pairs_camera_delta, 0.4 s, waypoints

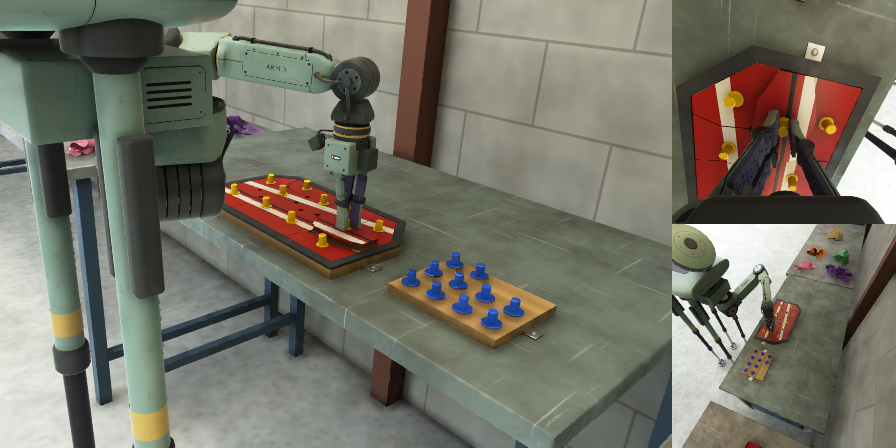R 18 -10 1072, -6 93 37, -59 27 -76, 11. Base. Camera 446, 6 -93 -37

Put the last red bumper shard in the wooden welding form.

position x=+0 y=+5 z=+2 rotation rx=-0.1 ry=+0.9 rz=+0.4 grip=-11 | base forward=+0 left=+0 turn_left=+0.0
